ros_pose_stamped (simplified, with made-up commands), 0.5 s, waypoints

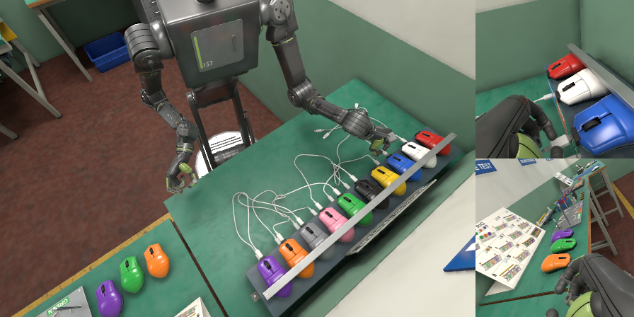R 408 -260 105, 92 16 -35, 17 -99 -1, 10, tips 17 29 107, 18 65 108, 6 43 74, -10 40 66, -22 39 59. L 527 448 98, 42 17 -89, 28 -96 -6, 2, tips 18 -34 106, 18 -57 108, 7 -45 63, -10 -43 55, -22 -42 51. Base. Camera 754 -159 855, -47 13 -87, 36 93 -5
right_pose: {position: {x: 0.4080, y: -0.2596, z: 0.1051}, orientation: {x: -0.819, y: -0.068, z: -0.567, w: 0.053}}
right_gripper: {position: 0.0100}
right_thumb: {thumb_x: 0.0175, thumb_y: 0.0291, thumb_z: 0.1066}
right_index: {index_x: 0.0176, index_y: 0.0648, index_z: 0.1077}
right_middle: {middle_x: 0.0058, middle_y: 0.0432, middle_z: 0.0737}
right_ring: {ring_x: -0.0100, ring_y: 0.0398, ring_z: 0.0664}
right_little: {little_x: -0.0215, little_y: 0.0387, little_z: 0.0595}
left_pose: {position: {x: 0.5269, y: 0.4483, z: 0.0975}, orientation: {x: -0.964, y: -0.129, z: -0.227, w: 0.059}}
left_gripper: {position: 0.0024}
left_thumb: {thumb_x: 0.0184, thumb_y: -0.0338, thumb_z: 0.1063}
left_index: {index_x: 0.0183, index_y: -0.0575, index_z: 0.1082}
left_middle: {middle_x: 0.0067, middle_y: -0.0449, middle_z: 0.0626}
left_ring: {ring_x: -0.0101, ring_y: -0.0427, ring_z: 0.0555}
left_little: {little_x: -0.0219, little_y: -0.0416, little_z: 0.0505}
base: {forward: 0.0000, left: 0.0000, turn_left: 0.000}

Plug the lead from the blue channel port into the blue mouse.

right_pose: {position: {x: 0.4076, y: -0.2597, z: 0.1053}, orientation: {x: -0.819, y: -0.068, z: -0.568, w: 0.053}}
right_gripper: {position: 0.0102}
right_thumb: {thumb_x: 0.0174, thumb_y: 0.0285, thumb_z: 0.1060}
right_index: {index_x: 0.0176, index_y: 0.0644, index_z: 0.1076}
right_middle: {middle_x: 0.0057, middle_y: 0.0433, middle_z: 0.0739}
right_ring: {ring_x: -0.0100, ring_y: 0.0398, ring_z: 0.0665}
right_little: {little_x: -0.0213, little_y: 0.0388, little_z: 0.0594}
left_pose: {position: {x: 0.5323, y: 0.4492, z: 0.0977}, orientation: {x: -0.964, y: -0.130, z: -0.227, w: 0.059}}
left_gripper: {position: 0.0000}
left_thumb: {thumb_x: 0.0196, thumb_y: -0.0448, thumb_z: 0.1003}
left_index: {index_x: 0.0211, index_y: -0.0462, index_z: 0.1013}
left_middle: {middle_x: 0.0067, middle_y: -0.0450, middle_z: 0.0625}
left_ring: {ring_x: -0.0106, ring_y: -0.0421, ring_z: 0.0559}
left_little: {little_x: -0.0215, little_y: -0.0416, little_z: 0.0505}
